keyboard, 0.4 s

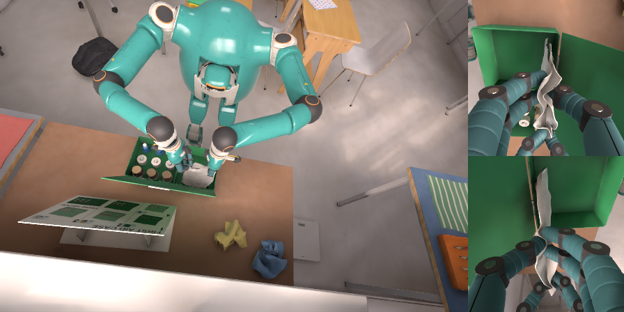R -36 760 321, 30 95 -3, 12 -1 99, 0, tips 0 -9 146, 12 4 148, -12 4 147. L 53 762 312, -8 100 1, -11 0 -99, 0, tips 0 6 147, 12 -7 148, -12 -6 148. Base. Camera 1028, 17 89 43, 98 -18 0

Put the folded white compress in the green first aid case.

R> d1 f11 w2 L> f12 w2
